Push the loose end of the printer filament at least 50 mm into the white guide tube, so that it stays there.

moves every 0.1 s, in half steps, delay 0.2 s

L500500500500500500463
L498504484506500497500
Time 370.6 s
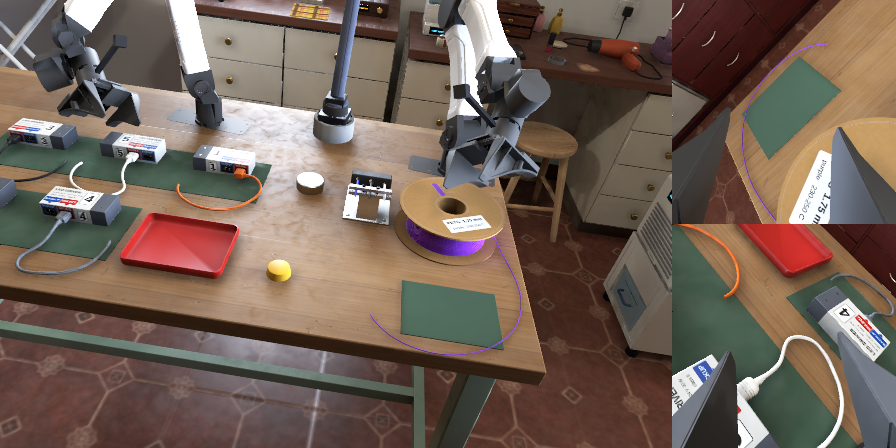C538 R405629479543543421441447439075 L567613427461542418447563557075

L496508461511502491500
L495514432519502485500
L492520410526504481500
L487532400532504478500
L484542400533506476500
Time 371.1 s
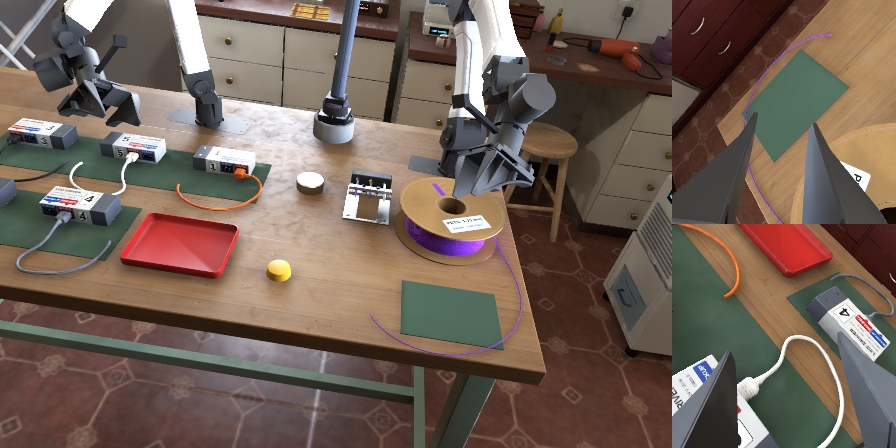C538 R405629479543543421441447439075 L566615415465555424453560565038

L483552407536506476500
L483558407536506476500
L484564409536504476500
L487570411536504476500
L490576417536504476500
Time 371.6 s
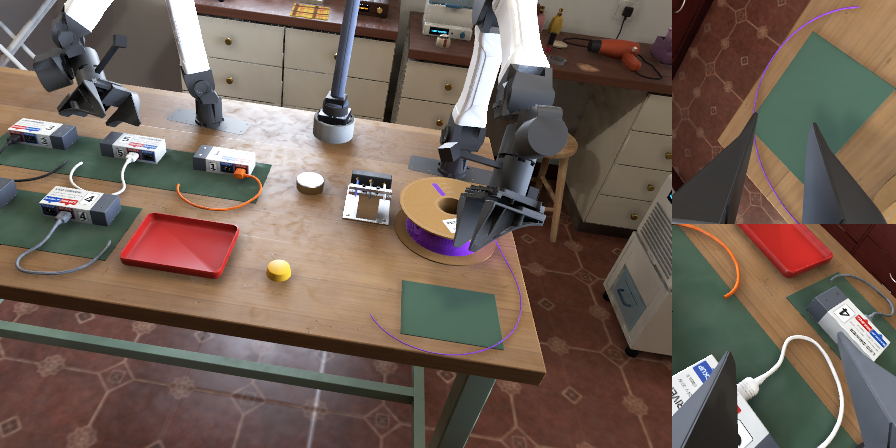C538 R405629479543543421441447439075 L563626390477578442466549580038

L490580420536506476500
L492580432533504479500
L493576446531504482500
L493562466525504485500
L494550480518504490500
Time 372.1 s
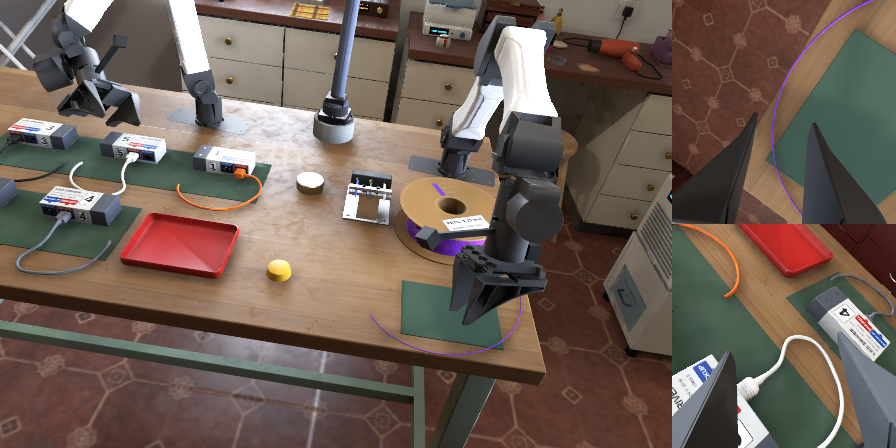C538 R405629479543543421441447439075 L561644370492594467476531592038

L496532493511502494500
hold
hold
L501506501503500500497
L517510499506498503500
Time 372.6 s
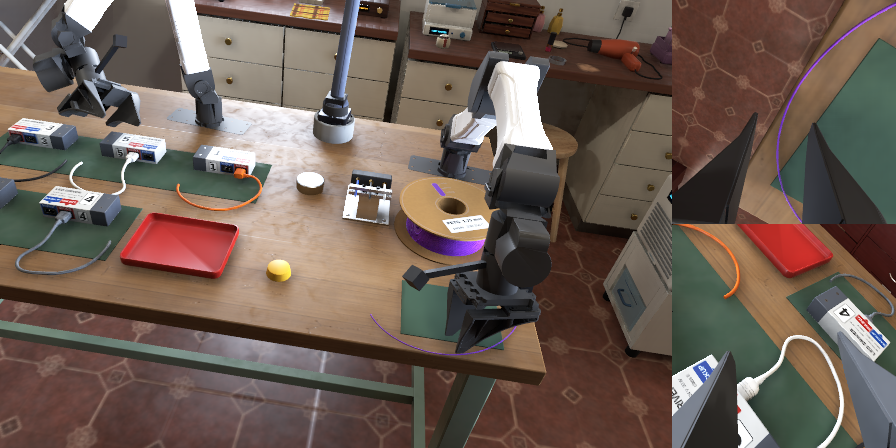C538 R405629479543543421441447439075 L560649368495596472478526594038

L530516500509496505497
L534524502507496507500
L528530502507496507497
L516532504
L507532504504498501497
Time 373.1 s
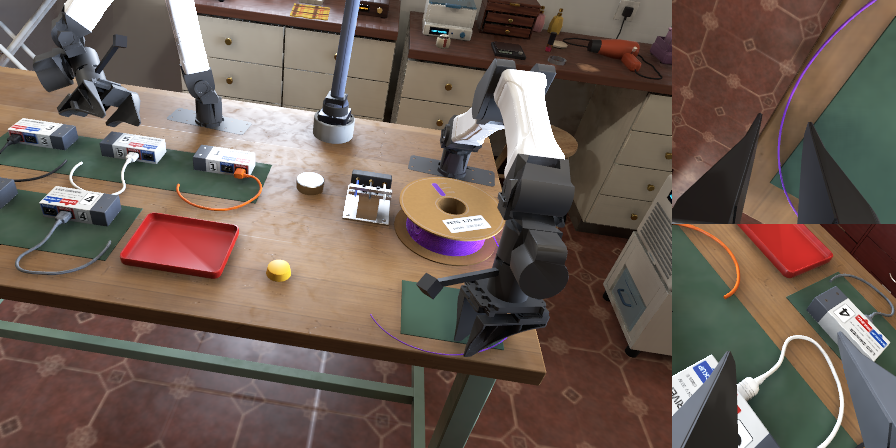C538 R405629479543543421441447439075 L566653368492597477474521594029

L504524504
L502524504503500500497
hold
L503524503501500499497
hold
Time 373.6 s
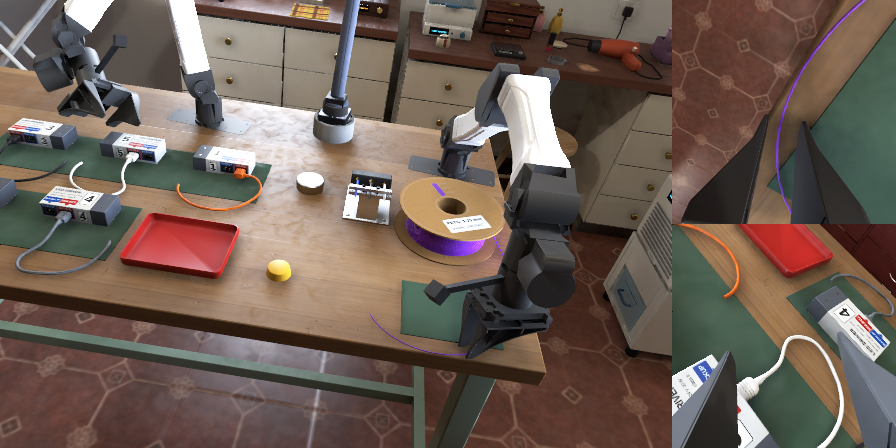C538 R405629479543543421441447439075 L567654368491597477474519594023

L503524500501498499497
hold
L506524500501498499497
hold
L500524500501500499497
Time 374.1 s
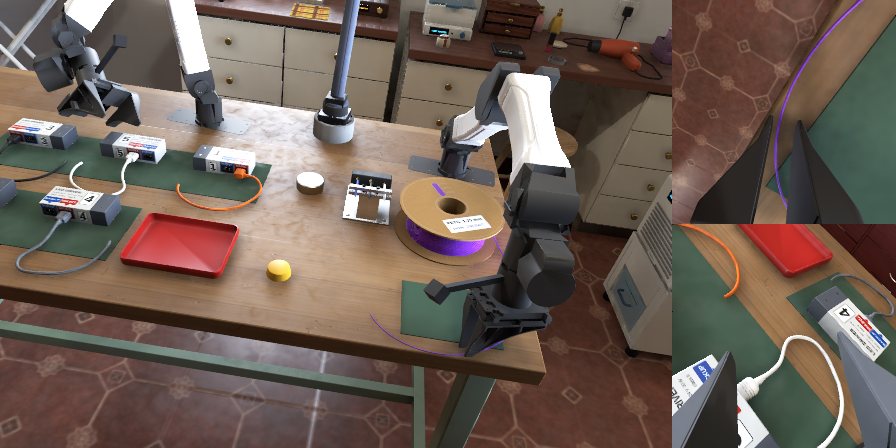C538 R405629479543543421441447439075 L567654369491597477473520594014

hold
L506524500503498497497
hold
L506522497501500499497
hold
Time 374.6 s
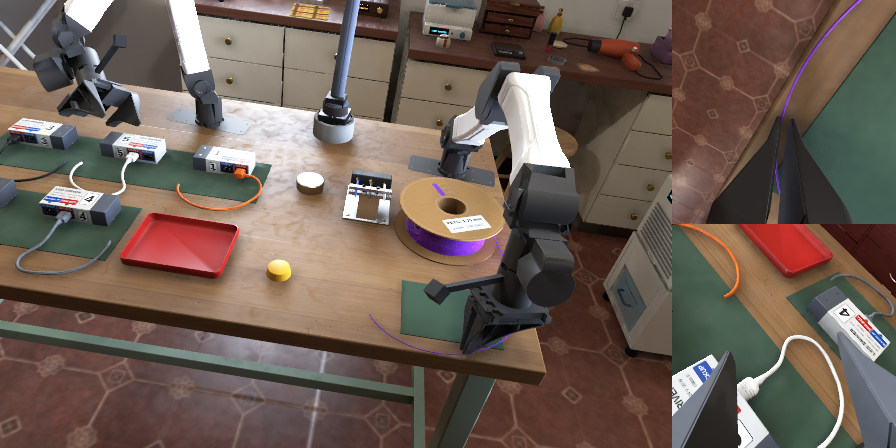C538 R405629479543543421441447439075 L567655369491597477473519594000

hold
hold
L503500500
L501478501501498499500
L500464506
L496458510
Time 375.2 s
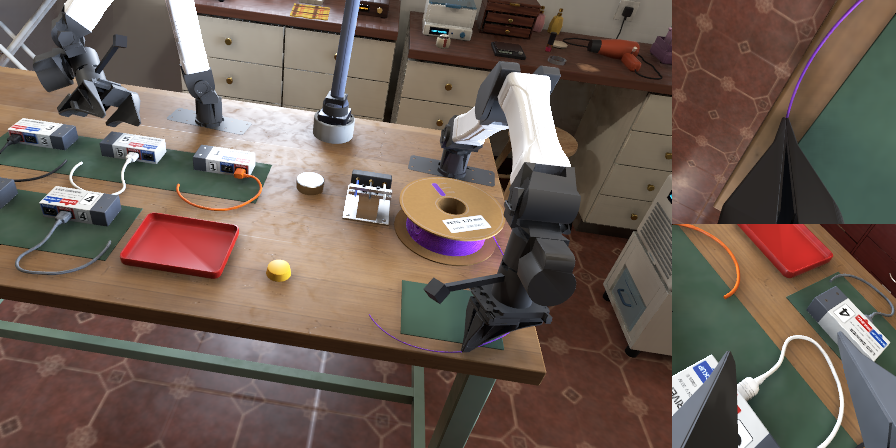C538 R405629479543543421441447439075 L566652369490597477474520594000

L495462506
hold
L498482496496500499500
hold
hold
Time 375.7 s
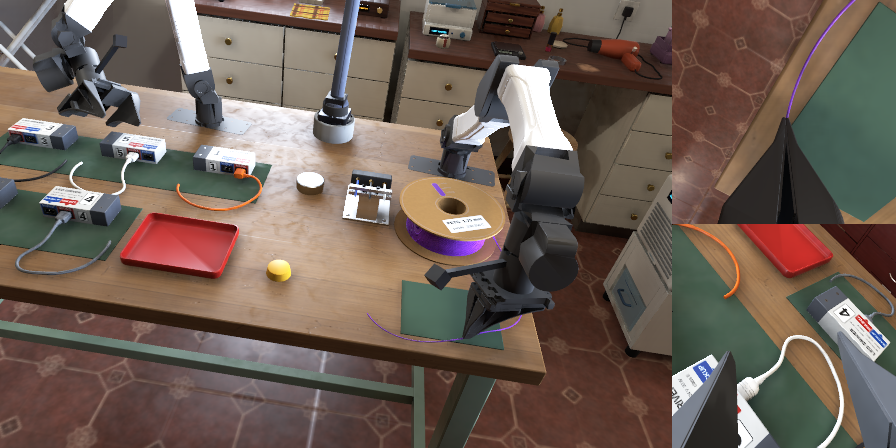C538 R405629479543543421441447439075 L566648370491597479473518595000

L496472502497506500500
L492456509497516500500
L485446519496526499500
L480450530497534500500
L477468542497538500500
L476490546499540501500
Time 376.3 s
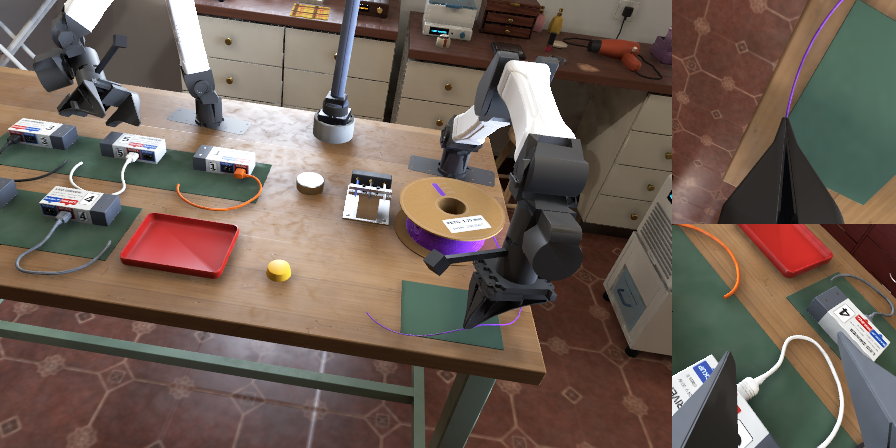C538 R405629479543543421441447439075 L564642373489597479485519597000

L476514543500540500500
L480534536500538500500
L485550525499526501500
L491558516499516501500
L496550507
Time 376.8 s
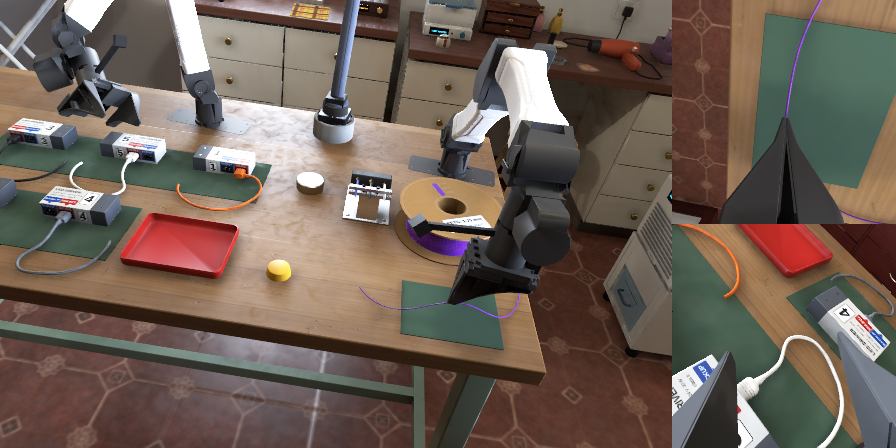C538 R405629479543543421441447439075 L559645383483597484517519597000

L497534503
L496520502
hold
hold
hold
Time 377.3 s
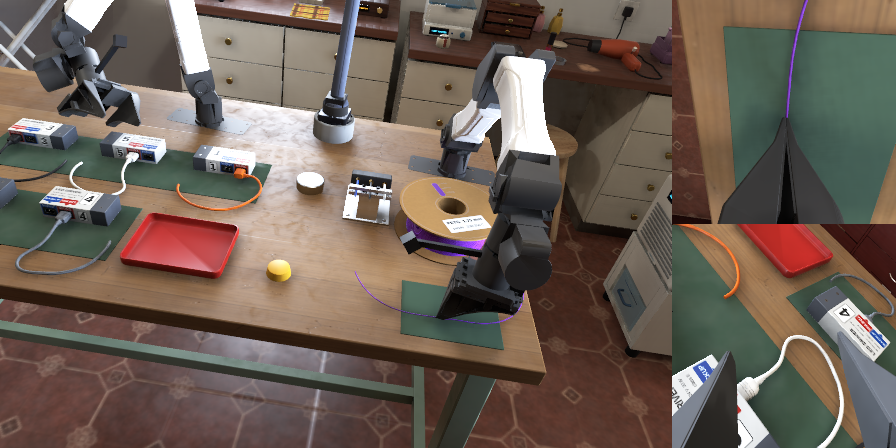C538 R405629479543543421441447439075 L558654384482597484521520596000

L497500500500500500520
hold
hold
hold
L495494509503502500518
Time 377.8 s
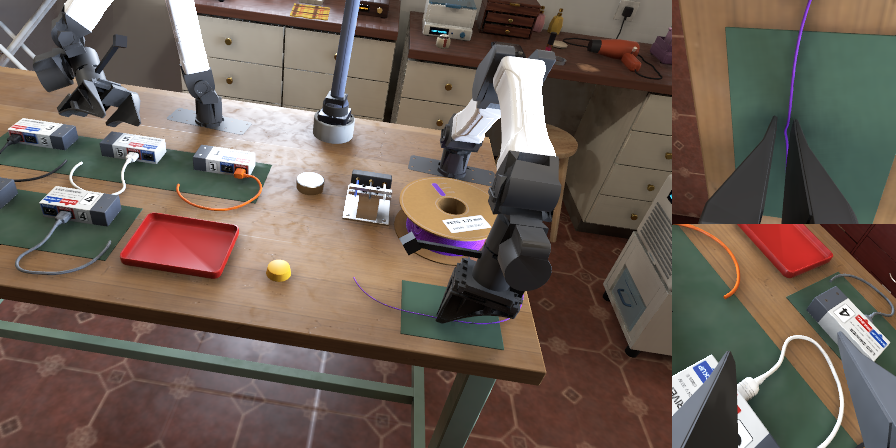C538 R405629479543543421441447439075 L558654383482597483520521596020

L490476510
L475466518504506496500
L451462523503514491500
L429468529504524490500
L420482532504528490500
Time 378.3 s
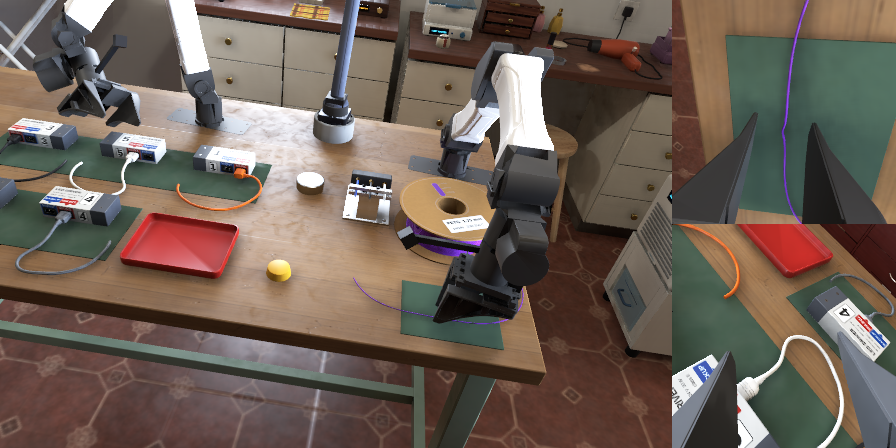C538 R405629479543543421441447439075 L555650386483597485523518595038

L416494534505528489500
L418504538507528487500
L425508536507528487500
L436510533505524489500
L451508526505520491500
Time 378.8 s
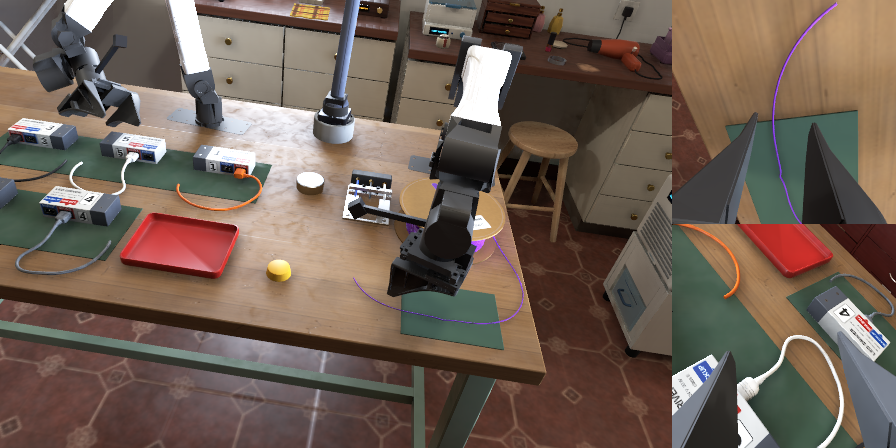C538 R405629479543543421441447439075 L535647394489599492546512588038

L464506521504514493500
L476504513501510496500
L490504507
hold
hold
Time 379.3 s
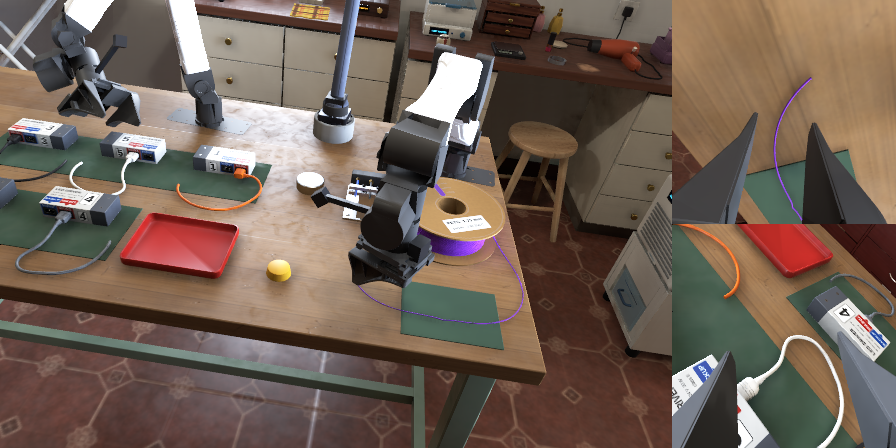C538 R405629479543543421441447439075 L525648398494600495557508582038

L512506493503498500497
L525508482504494501500
L534518472504490501497
L540526466504488501500
L533534473504488501497
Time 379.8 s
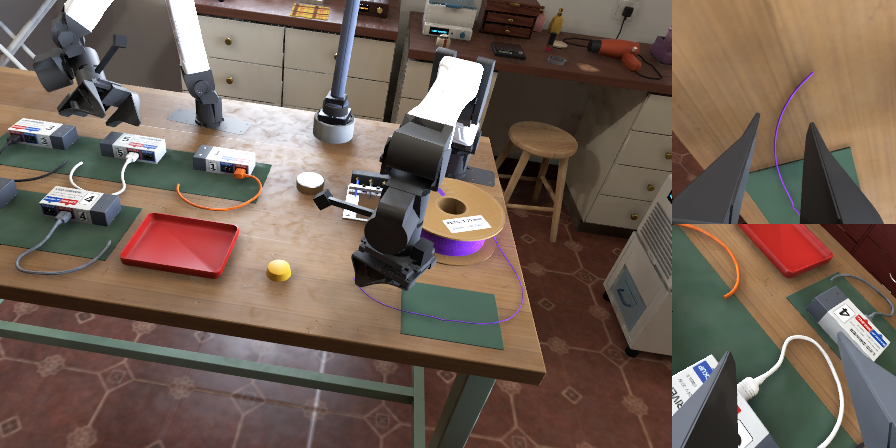C538 R405629479543543421441447439075 L529649395493600496554507584032

L518534484503492500500
L508530494503494500497
L504526498
L500520503501500501497
hold
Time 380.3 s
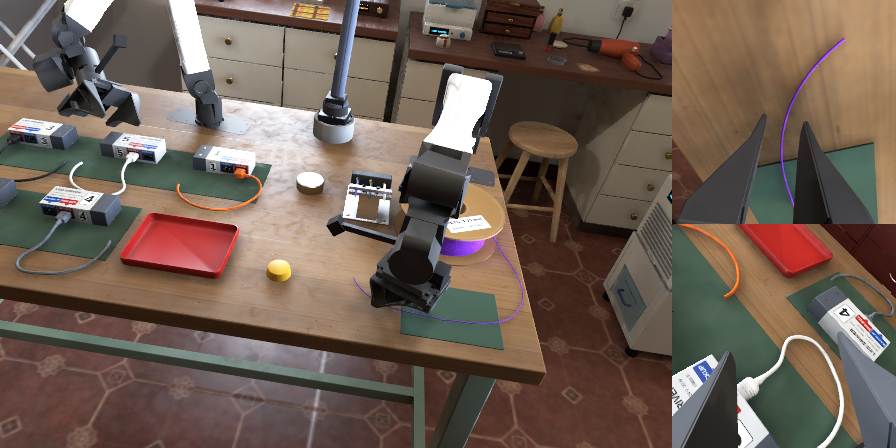C538 R405629479543543421441447439075 L533656391493600498549505587026

L502514504504500498497
hold
L504514504504498498497
hold
L503514506501500499497
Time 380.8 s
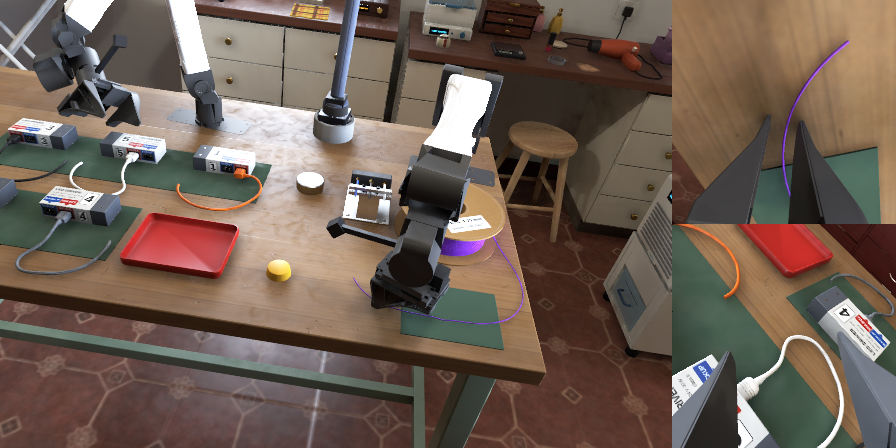C538 R405629479543543421441447439075 L533656391492600497549506587017

L503514506
L504514507504500498497
hold
L504514504504500498497
hold
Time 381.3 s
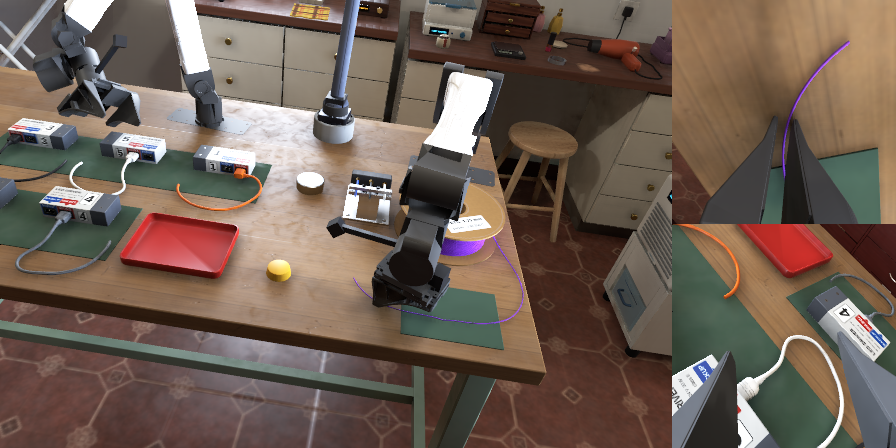C538 R405629479543543421441447439075 L533656391492600497549507587011

L501512501503500497497
hold
L504512501
hold
hold
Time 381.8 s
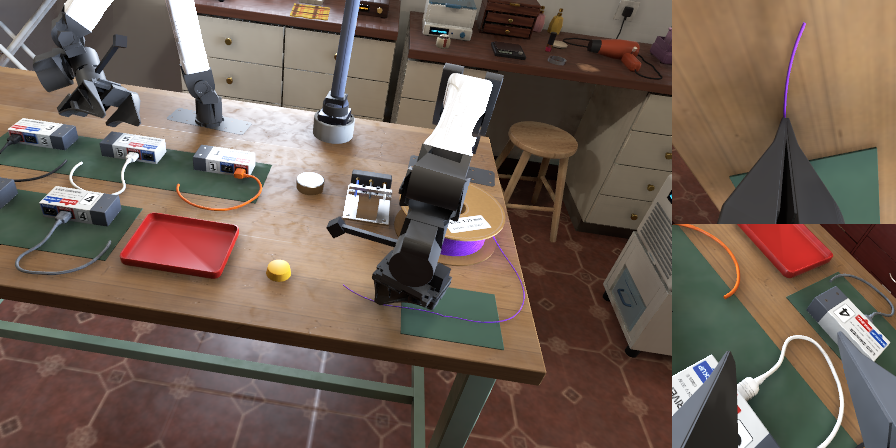C538 R405629479543543421441447439075 L533656391492600497549506587000

hold
R523492496499494499500 L503492506501502499500
R548484490498486496500 L503472508500506497500
R579480483498476493500 L506458511497516492500
R596480480500470492500 L505452513493526488500
R607482480500466492500 L502448518490532485500
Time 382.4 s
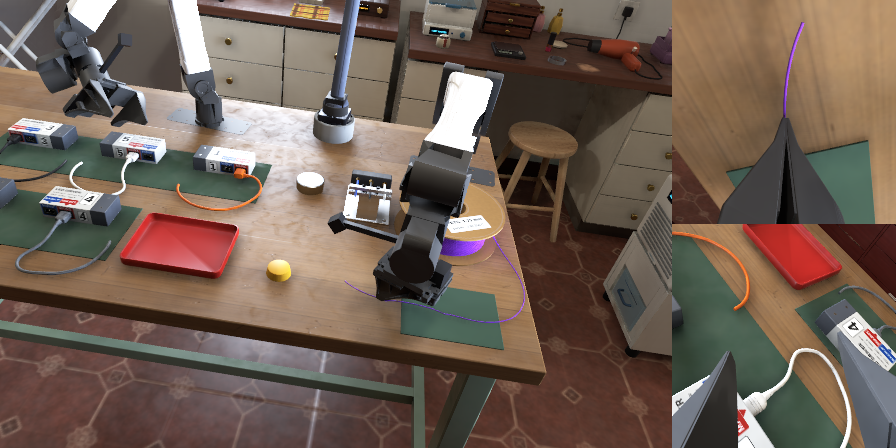C538 R416626477553541426447448433075 L534652394496600498555504583000

R608486481500466492500 L501450523491534483500
R613494482498466490500 L502454527491536483500
R614500484498466490500 L504458528492534485500
R615502482500464489500 L505460532492534485500
R611502481501466490500 L504464534492534485500
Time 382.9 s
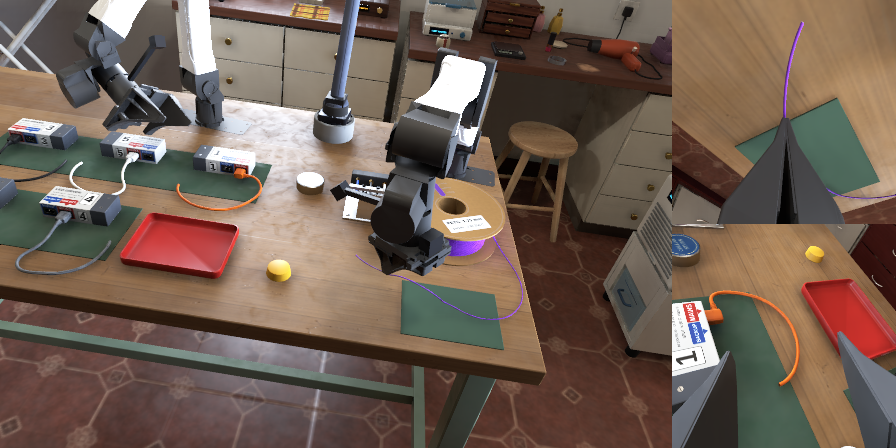C538 R443625472575536445465451420075 L534642400508599491577500564000

R610504482501466490500 L503468535492536485500
R609508487501466490500 L503470535491534483500
R609512487501464490500 L503470535491534483500
R609518487501464490500 L504470537491534483500
R611520487501464490500 L503472538492536485500
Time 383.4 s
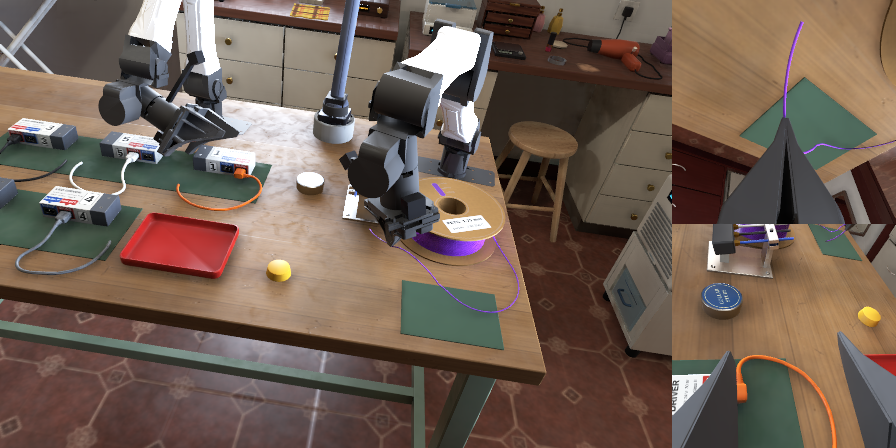C538 R470626468591529470486453413075 L535635408518597481591491540000

R609520487498464490500 L503476538492534485500
R593516489500468492500 L503480535492530485500
R575514491498474493500 L502486532493526488500
R556512495500480494500 L502494527496516493500
R541512494501486496500 L504500523
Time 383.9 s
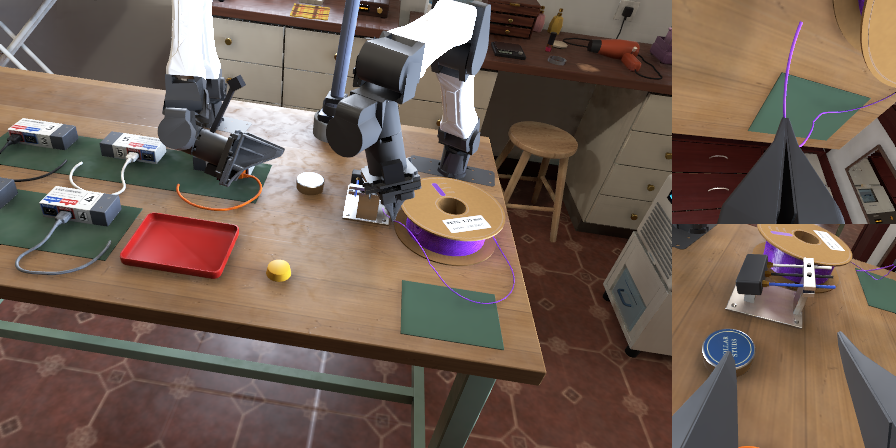C538 R492630464597522493505452413075 L535630417523593472597481517000

R523510496 L502502516
L502500510
hold
R501500501
hold
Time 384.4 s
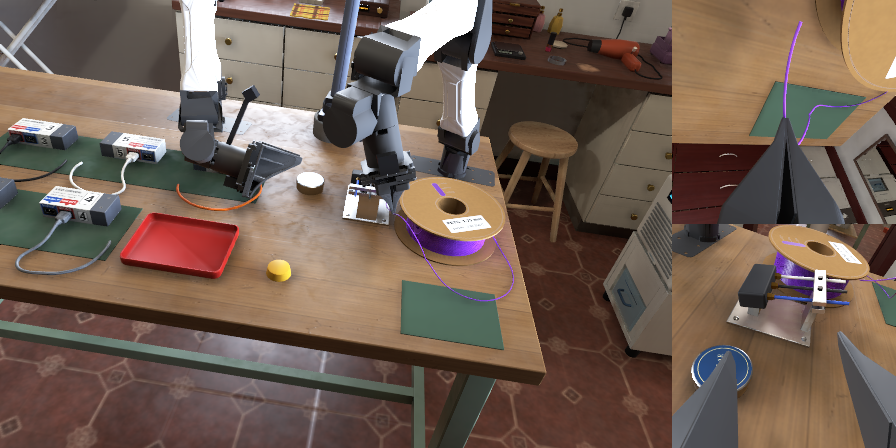C538 R496632464598521497508452413075 L536631420523593471597481516000

R501500501
hold
L497498503
L496502510
L496504516
L498504517
L500502511
hold
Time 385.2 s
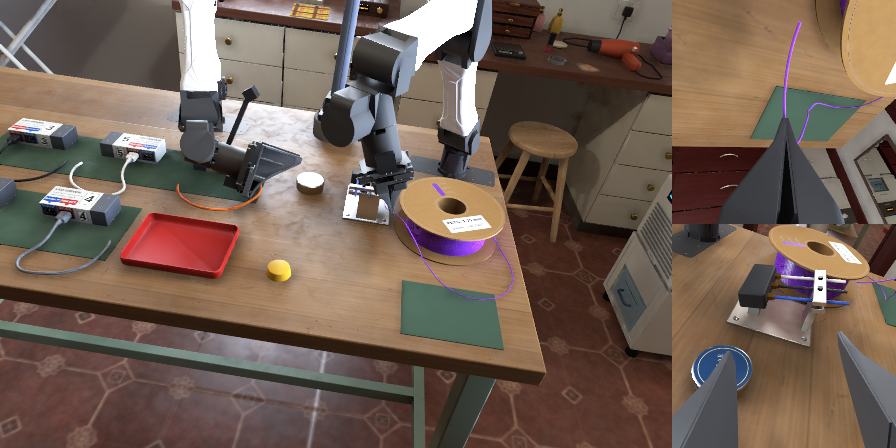C538 R496632464598521497508452413075 L535632422523593471597481515000

L501498501
hold
hold
L501494501
L500490503
L500492503
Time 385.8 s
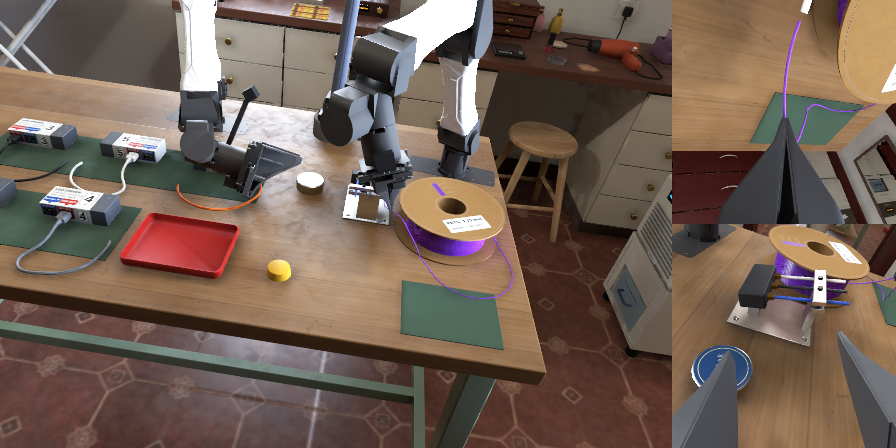C538 R496632464598521497508452413075 L535632424523593471597481515000

L500498503
hold
hold
hold
L502496504
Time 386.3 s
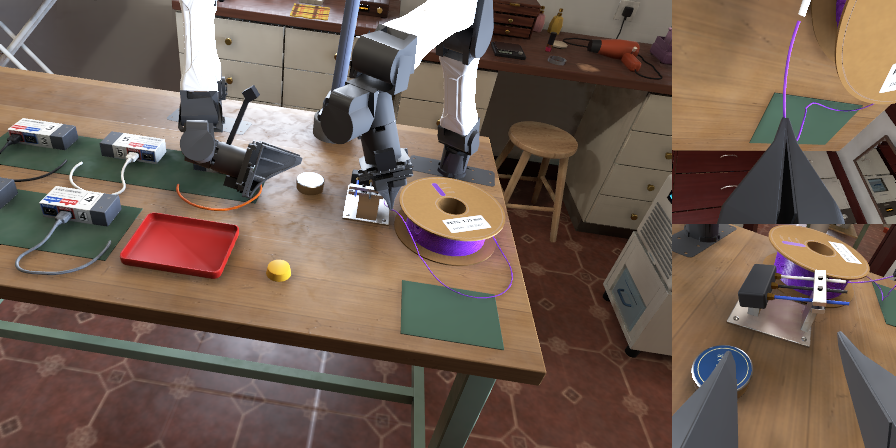C538 R496632464598521497508452413075 L535632424523593471597481515000

L502494507
hold
L500498503
hold
L501498501
hold
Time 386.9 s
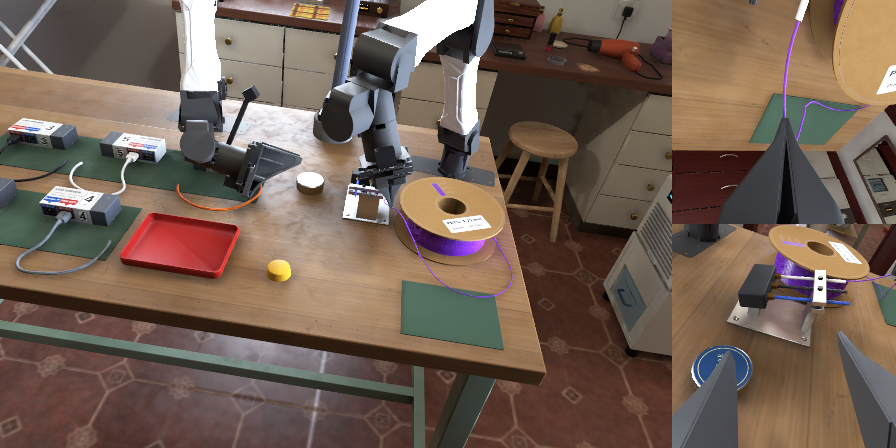C538 R496632464598521497508452413075 L535632425523593471597481515000

hold
L503506506510500498500
L503516511521500498500
L496520516523506496500
L495516517515512495500
L498512517511514494500
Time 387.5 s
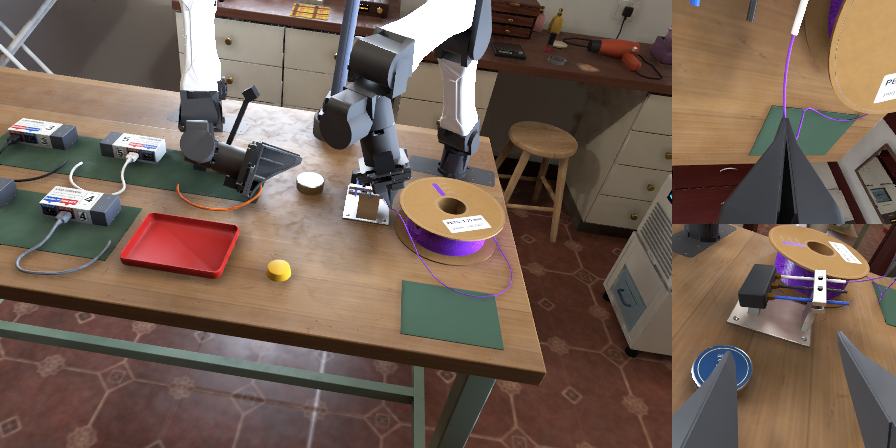C538 R496632464598521497508452413075 L535634427524595481597478512000

L498508517508514494500
L496508519507516496500
L496508519507516496500
L498510520507514498500
L495506517504512498500
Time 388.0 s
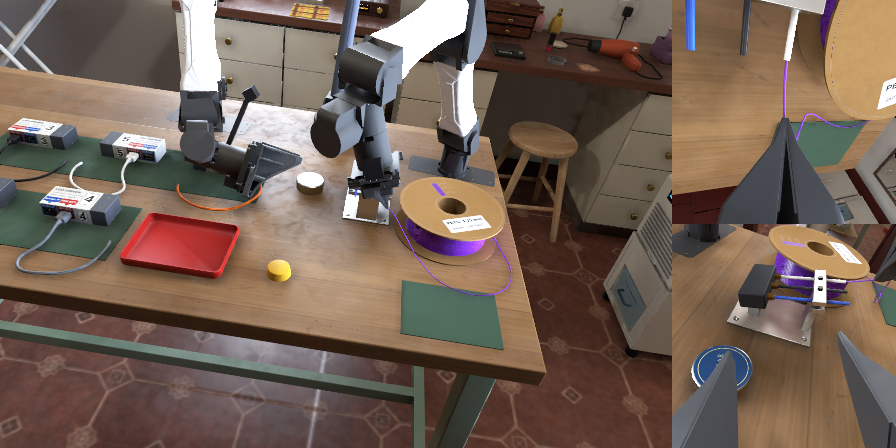C538 R496632464598521497508452413075 L535636432526595484596474497000

L496504513503508500500
hold
L500498503500502500500
hold
hold
L502500507500502500500
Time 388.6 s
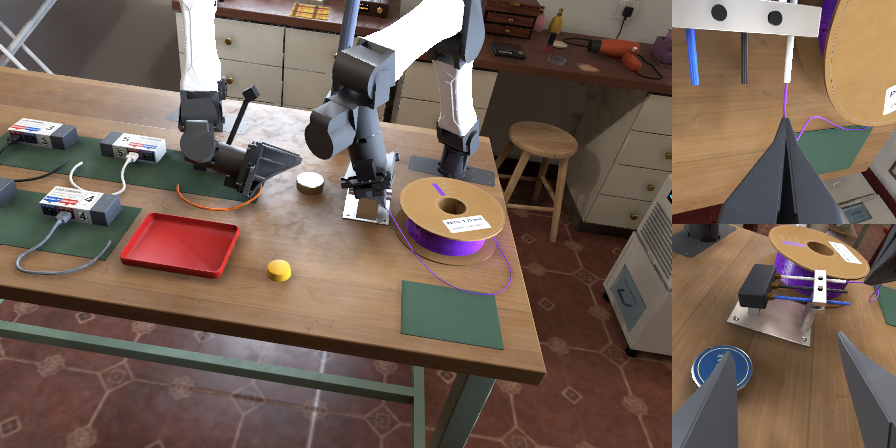C538 R496632464598521497508452413075 L534637434526595485596473492000

L502502513503504500500
L503502517504506498500
L501502517503508497500
L499502518503510497500
L501504517503512497500
L502502513
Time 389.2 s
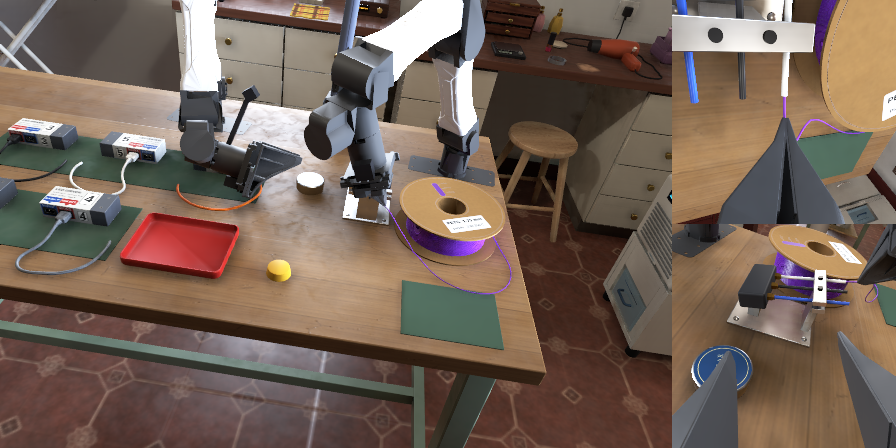C538 R496632464598521497508452413075 L534638437527595486595472488000

L502500507501506499500
hold
L500498503
hold
hold
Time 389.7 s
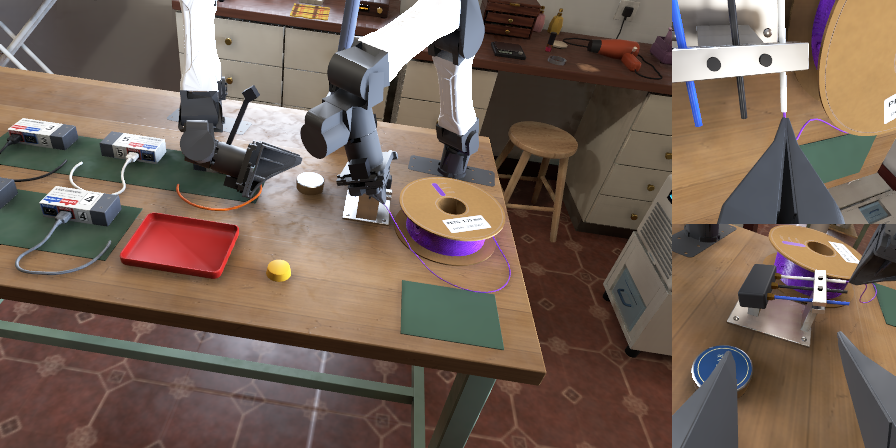C538 R496632464598521497508452413075 L534639439527595486594471483000

L500498500500500500513
hold
L499498501
hold
hold
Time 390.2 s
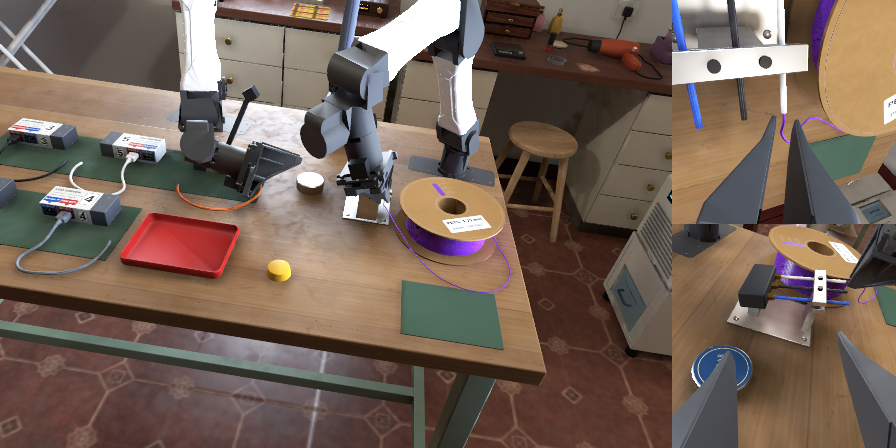C538 R496632464598521497508452413075 L535639439527595487594471483013

L497490500
L494478500499500501517
L491460492490500507500
L491446486479500516540
L494436480474500522540
L496434477472500524523
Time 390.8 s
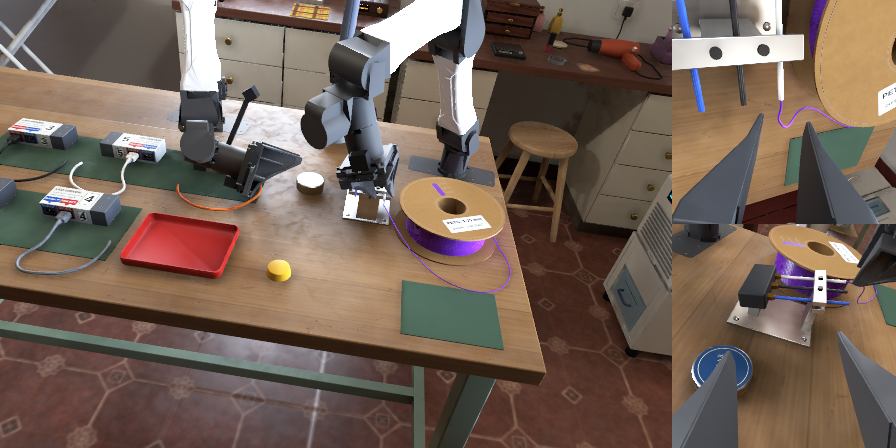C538 R496632464598521497508452413075 L533631437521595479596476485062

L501440476474500522500
L505446472475500521500
L503454476479500516500
L502464483485500513500
L501480493490500507500
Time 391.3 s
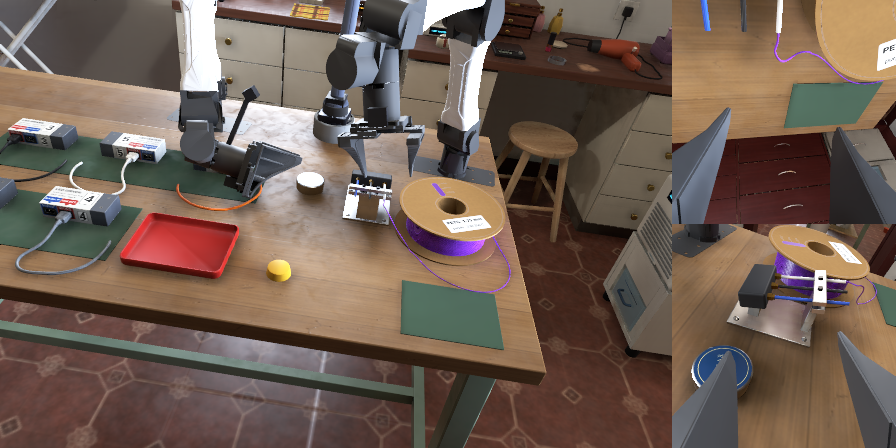C538 R496632464598521497508452413075 L533619431506592461599489488075

hold
hold
L503498497
hold
hold
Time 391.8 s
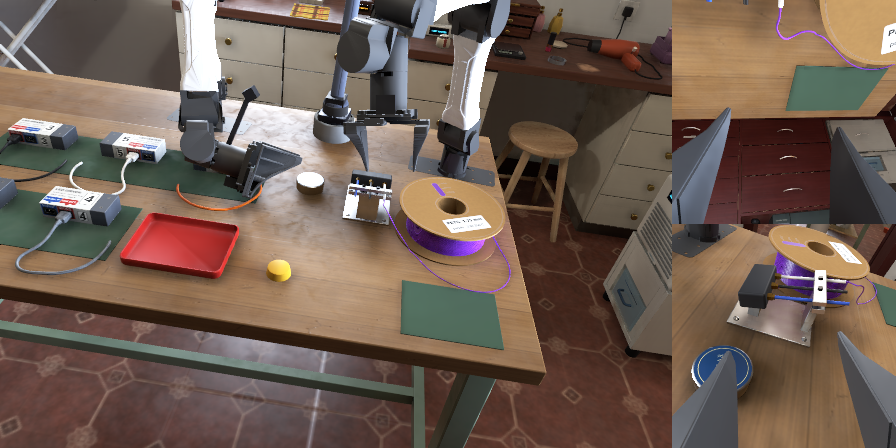C538 R496632464598521497508452413075 L533617431503591458599491489075

hold
hold
hold
hold
hold
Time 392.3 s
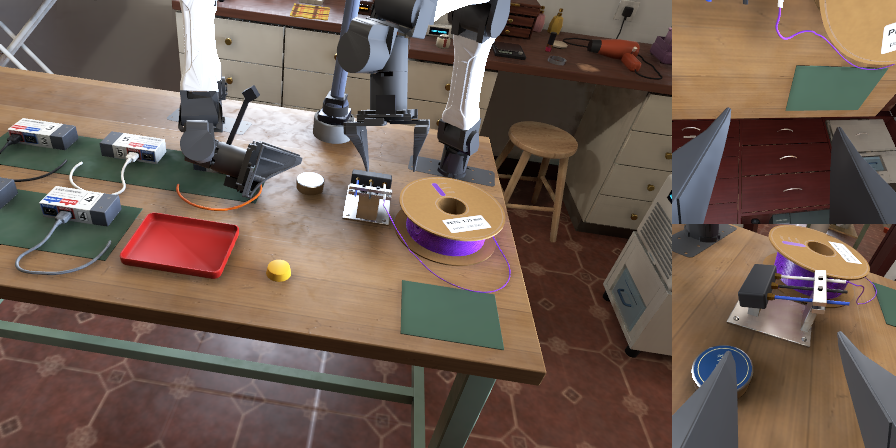C538 R496632464598521497508452413075 L533617431503591458599491489075

done
